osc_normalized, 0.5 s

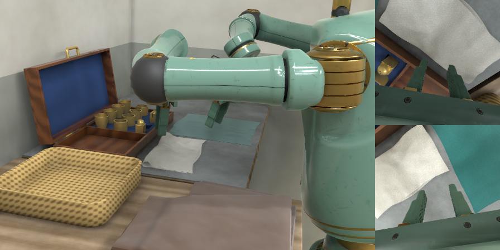R 417 -56 76, 30 -3 -95, -15 -99 -1, 42. L 527 55 67, 7 2 -100, -60 80 -3, 37. Base. Camera 64 1033 411, 35 -89 -29, -92 -38 5

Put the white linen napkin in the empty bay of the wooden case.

[-0.091, 0.231, -0.040, -0.011, -0.072, 0.302, 0.24, -0.003, -0.026, -0.034, 0.038, -0.033, -0.495, 0.28, 0.000, 0.000, 0.000]
